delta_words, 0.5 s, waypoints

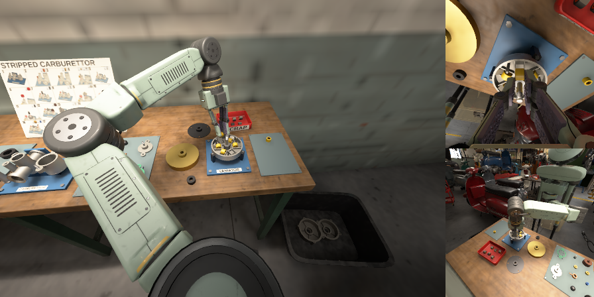R -5 376 450, 18 95 -27, 82 1 58, 14. Base. Head -5 46. Camera 483, 0 72 69, 100 0 0

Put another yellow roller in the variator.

R right 2 down 16 near 4 tipaway 0 close 3 B500500500
